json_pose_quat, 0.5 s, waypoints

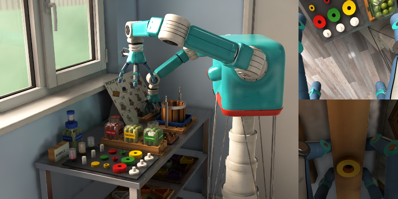R 435 -506 27, 0 -1 -100, 35 -94 1, 49, tips 0 -31 122, 32 0 122, 0 32 122, -32 0 122. L 479 104 369, 0 0 -100, 0 -100 0, 126, tips 0 73 123, 73 0 123, 0 -73 123, -73 0 123. Base. Camera 346 1711 732, 5 -96 -27, -100 -5 -1
{"right": {"position": [0.435, -0.506, 0.027], "rotation": [0.004, 0.984, 0.177, -0.001], "gripper": 0.049, "thumb": [0.000, -0.031, 0.122], "index": [0.032, 0.000, 0.122], "middle": [0.000, 0.032, 0.122], "ring": [-0.032, 0.000, 0.122]}, "left": {"position": [0.479, 0.104, 0.369], "rotation": [0.000, -1.000, 0.000, 0.001], "gripper": 0.126, "thumb": [0.000, 0.073, 0.123], "index": [0.073, 0.000, 0.123], "middle": [0.000, -0.073, 0.123], "ring": [-0.073, 0.000, 0.123]}, "base": [0.000, 0.000, 0.000]}

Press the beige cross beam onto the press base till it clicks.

{"right": {"position": [0.384, -0.450, 0.169], "rotation": [0.005, 0.983, 0.186, -0.001], "gripper": 0.035, "thumb": [0.000, 0.002, 0.103], "index": [-0.014, 0.000, 0.090], "middle": [0.000, -0.014, 0.089], "ring": [0.014, 0.000, 0.089]}, "left": {"rotation": [0.000, -1.000, 0.000, 0.000]}, "base": [0.000, 0.000, -0.001]}
